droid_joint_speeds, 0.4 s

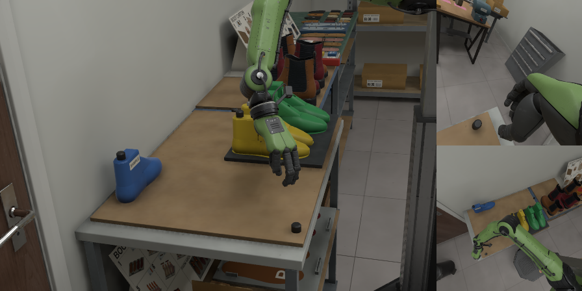R joints -50 110 85 26 84, 452 -466 164, 0 0 -100, 83 55 0, 35, tips 15 21 124, 23 72 125, 6 72 125, -10 40 66. Torso joints 816. Base. Camera 1563 -316 746, -88 -24 -41, -23 97 -7

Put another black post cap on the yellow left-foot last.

[-0.01, 0.02, 0.15, -0.12, -0.03, 0.63, 0.000, 0.000, 0.000, 0.000, 0.000, 0.000, 0.000, 0.000, 0.000, 0.000, 0.000, 0.000, 0.000, 0.000, 0.000, 0.000]
